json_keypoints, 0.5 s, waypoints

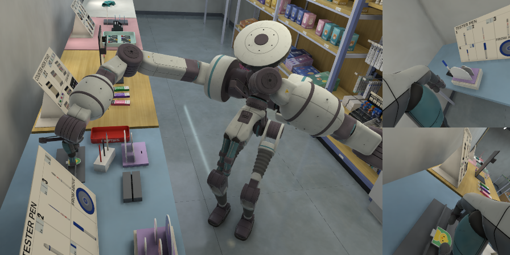R 814 -515 42, -2 0 -100, -68 -74 1, 28, tips 24 25 134, 24 91 136, 8 54 93. L 724 134 290, 0 0 -100, -100 0 0, 119, tips 22 14 152, 30 -130 154, 6 -130 154. Base. Camera 1471 360 887, -75 -38 -55, -50 86 8
{"right": {"points": [816.1, -514.7, 161.9, 830.3, -497.7, 41.5, 797.8, -532.9, 42.2], "thumb": [24.2, 24.6, 133.5], "index": [24.5, 91.5, 135.5], "middle": [8.5, 54.4, 92.7]}, "left": {"points": [724.5, 134.1, 409.8, 655.0, 134.1, 289.8, 794.0, 134.1, 289.8], "thumb": [21.5, 13.6, 151.9], "index": [29.9, -129.6, 153.6], "middle": [5.8, -130.1, 154.5]}, "base": [0.0, 0.0, 0.000]}

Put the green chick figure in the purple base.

{"right": {"points": [817.4, -512.5, 131.2, 831.4, -495.4, 10.9, 799.4, -530.8, 11.6], "thumb": [24.2, 24.5, 133.5], "index": [24.3, 91.6, 135.6], "middle": [8.5, 54.4, 92.8]}, "left": {"points": [724.5, 134.2, 409.7, 654.9, 134.1, 289.7, 793.9, 134.2, 289.7]}, "base": [0.1, 0.0, 0.000]}
